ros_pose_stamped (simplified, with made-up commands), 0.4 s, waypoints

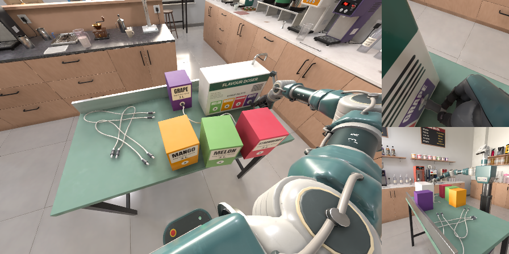R 508 -634 55, 45 46 -77, 0 -86 -51, 0, tips 15 44 124, 16 61 125, 6 44 67, -10 40 59, -21 40 54. Base. Camera 120 -37 612, 56 -24 -80, -40 -92 0
pose: {position: {x: 0.5079, y: -0.6339, z: 0.0553}, orientation: {x: -0.938, y: 0.059, z: -0.224, w: 0.258}}
gripper: {position: 0.0000}
thumb: {thumb_x: 0.0149, thumb_y: 0.0440, thumb_z: 0.1239}
index: {index_x: 0.0157, index_y: 0.0614, index_z: 0.1254}
middle: {middle_x: 0.0064, middle_y: 0.0441, middle_z: 0.0674}
ring: {ring_x: -0.0096, ring_y: 0.0398, ring_z: 0.0592}
little: {little_x: -0.0210, little_y: 0.0398, little_z: 0.0537}
base: {forward: 0.0000, left: 0.0000, turn_left: 0.000}

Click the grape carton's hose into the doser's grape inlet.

pose: {position: {x: 0.5177, y: -0.6333, z: 0.0588}, orientation: {x: -0.938, y: 0.058, z: -0.225, w: 0.258}}
thumb: {thumb_x: 0.0217, thumb_y: 0.0843, thumb_z: 0.0988}
index: {index_x: 0.0246, index_y: 0.0205, index_z: 0.1014}
middle: {middle_x: 0.0065, middle_y: 0.0441, middle_z: 0.0631}
ring: {ring_x: -0.0096, ring_y: 0.0403, ring_z: 0.0575}
little: {little_x: -0.0210, little_y: 0.0403, little_z: 0.0518}
base: {forward: -0.0002, left: 0.0000, turn_left: -0.002}
